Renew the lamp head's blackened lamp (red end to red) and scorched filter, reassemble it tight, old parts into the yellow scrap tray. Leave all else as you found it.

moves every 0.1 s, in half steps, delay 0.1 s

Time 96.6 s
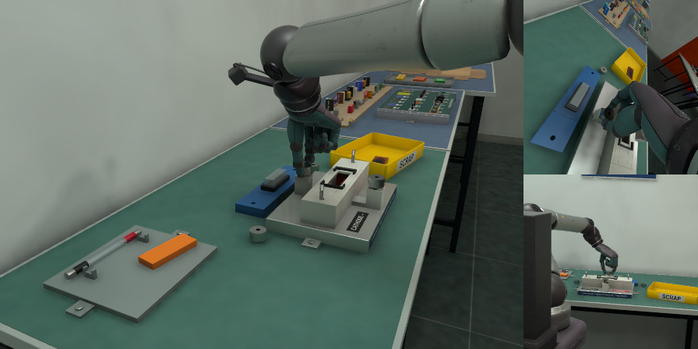C521 R518567434500600500541500591009t515528624i515562625m507544568r490540560l479540555e560499339

R502498500502420500500m500500497l500501498
R504498497502458500500i504476491m500500497l500501498
Rr499501498
R502498498500496500500
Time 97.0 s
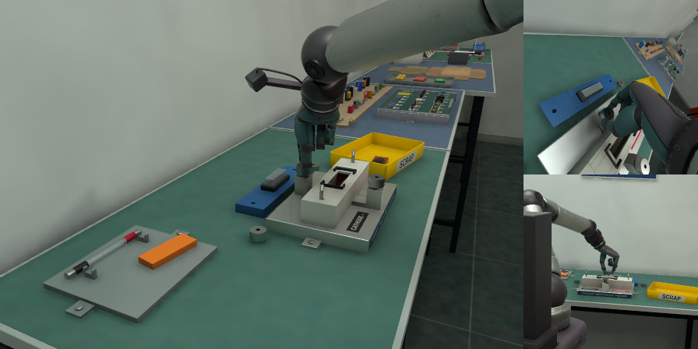C521 R518567434501600501498499600009t516529624i515563626m507544564r490541557l478541552e571487338

Rm500501498r499501499l500501499
hold
R504498499498494500500
R504500499498460500500r500502500
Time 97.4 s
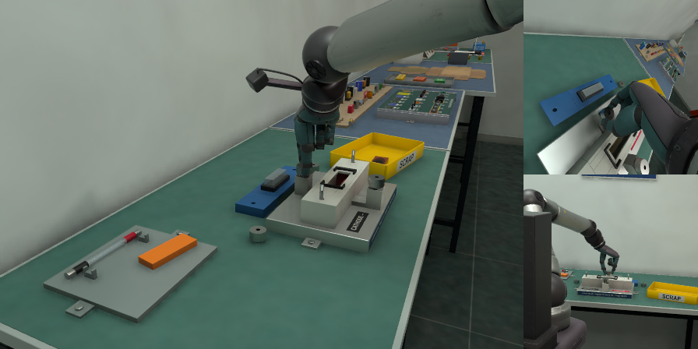C521 R518567434500600500497500600009t516529624i515563626m507545562r490542556l478542551e571486338

R504502499498422500500
R504500499498402500500
R504500499498402502500
R504500497500408502500
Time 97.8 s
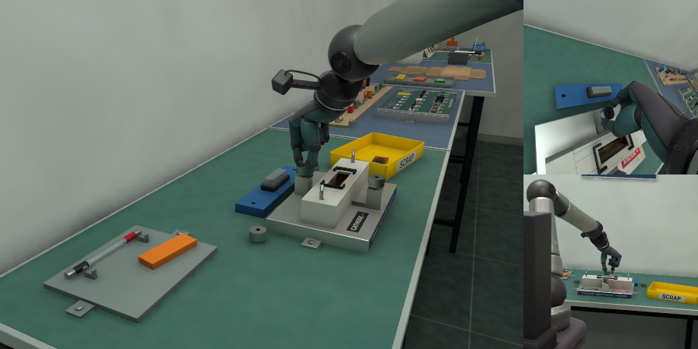C521 R518567434501600499456501590009t516529624i515563626m507545562r490543556l478542551e581478347

R504500497500412502500
R504500497500412500500
R504498497500428500500
R506498497498456502500
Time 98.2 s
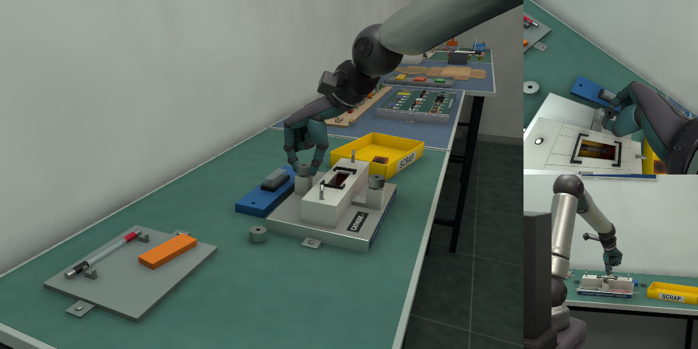C521 R518567434501600501414500551009t516529624i515563626m507545562r490543556l478542551e600472370

hold
hold
hold
hold
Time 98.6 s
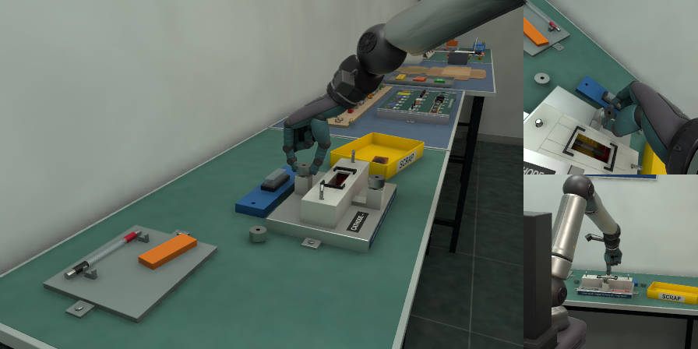C521 R518567434499600500410499544009t515530624i515563626m507545562r490543556l478542551e602472373

R504494497t500510497i502487496
R504490497t500499500i500499500
Rt500498500i500502500
R504490499t501496500i500503500
Rt500490500i500510499m500500502r500499502l500499501
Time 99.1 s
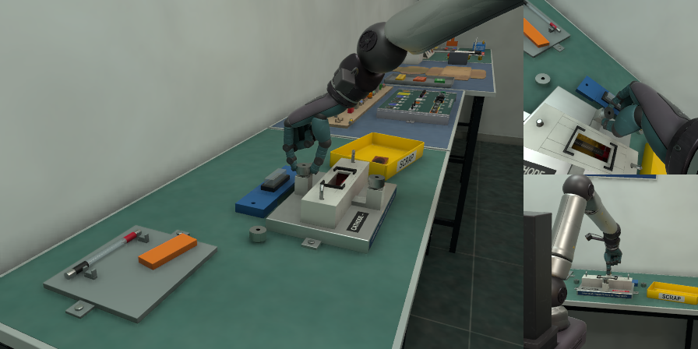C521 R518566434500600500410500544012t515528624i515567627m507545562r490543556l478542551e602472373

Rt500485500i501518498m500500506r500498506l500500503
Ri500515498m499500507r500499504l500499503
Rt500493500i500507499m499500506r500497504l501498506
Ri500499500m499500505r500499504
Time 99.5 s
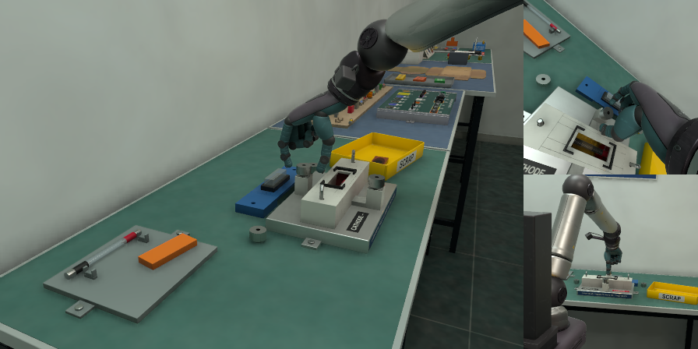C521 R518566434500600500410500544034t515514624i515583625m506545568r490542561l478541554e602472373

Rm500499505r500499504l500500503
Rr500500502l500500502
R508500501r500500502
R538502505
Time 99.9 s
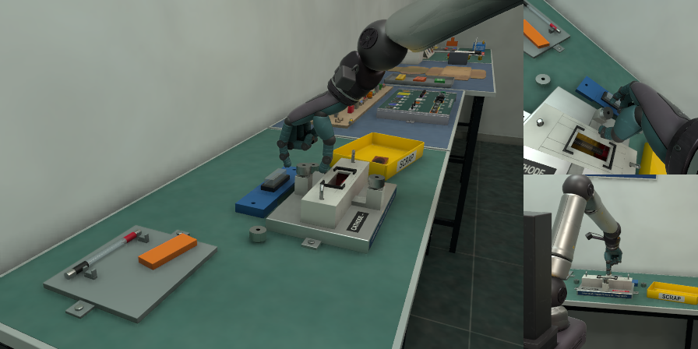C521 R518566434500600500410500544034t515513624i515581625m506544573r490540565l478540558e602472373

R562504507
R546504496l501500501
R508502478
R489500459
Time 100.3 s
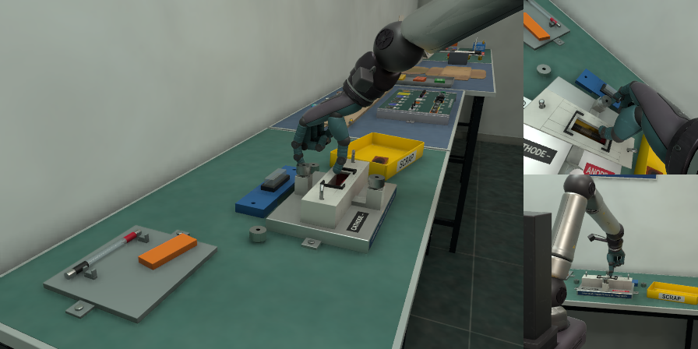C521 R526566435499600500410500544034t515513624i515582625m506544574r490540566l479539559e607470372

R497500448
R517500446i503495501
R535500455500496498500i504487501
R544500486i504478502
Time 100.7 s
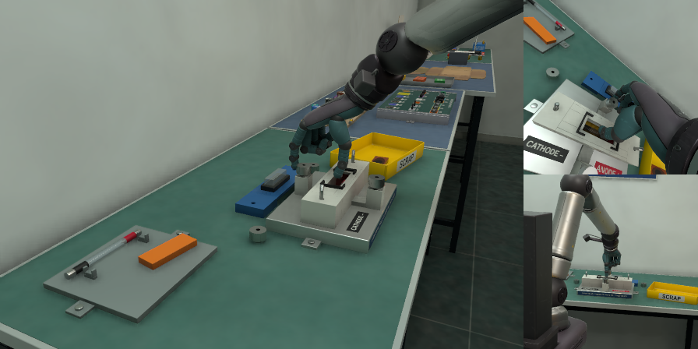C521 R525566429499600500411499545042t515513624i513597624m506544574r490540566l479539560e608469369

R540500519i501476500
R516500544i500490499
R491502552i499502500
R476500545i498507500e468518526
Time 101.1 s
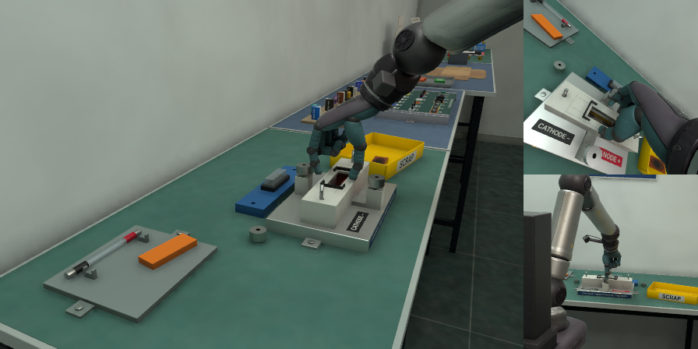C521 R530566430500600500410500544030t515513624i517573625m506544574r490540566l479539560e610468370

R468498528i498508501
R467498500i499508500
R474498478i500503500
R491498459
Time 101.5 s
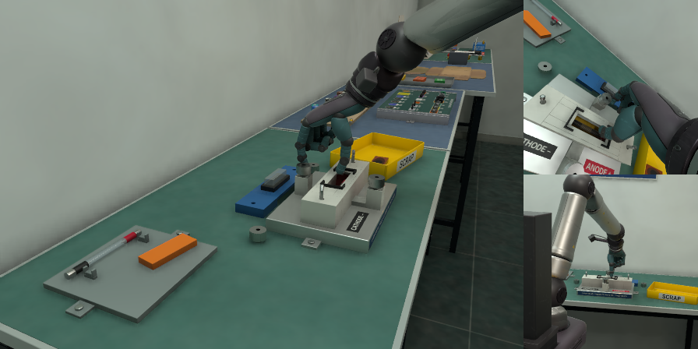C521 R525567435500600500410500544033t515514624i514580625m506544574r490540566l479539560e606470372

R503498447
R521498449i502495500
R536498461i503487501
R543498490i502481501
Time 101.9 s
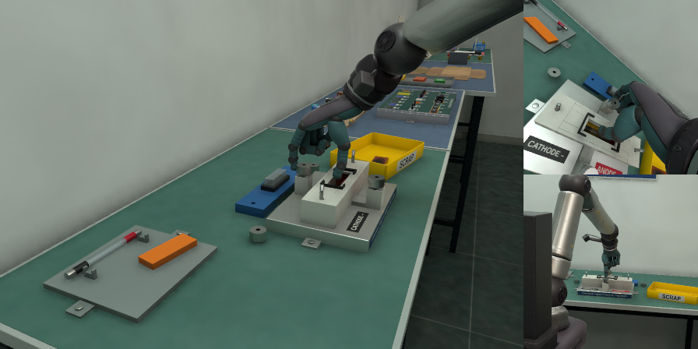C521 R524566428500600500410500544040t515513624i514595624m506544574r490540566l479539560e607469368

R538500522i500481500
R516500546i500490499
R495500552i499501500
R479500542i499506500
